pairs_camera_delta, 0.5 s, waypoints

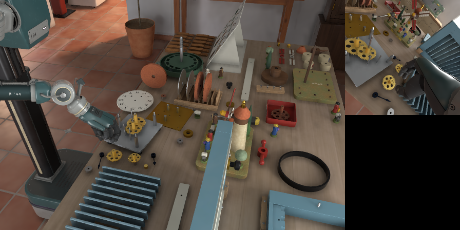R -227 78 1043, 2 79 62, 100 3 -7, 25, tips 15 27 124, 24 66 125, 6 67 125, -10 40 66, -21 39 60. Base. Camera 1622, -2 -79 -62

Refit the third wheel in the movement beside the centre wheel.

position x=-4 y=+33 z=+16 rotation rx=-0.2 ry=+0.1 rz=+0.6 grip=-1 thumb thumb_x=+1 thumb_y=+0 thumb_z=+0 index index_x=+0 index_y=+0 index_z=+0 middle middle_x=+0 middle_y=+0 middle_z=+0 ring ring_x=+0 ring_y=+0 ring_z=+0 little little_x=+1 little_y=+1 little_z=-1 | base forward=+0 left=+0 turn_left=+0.0
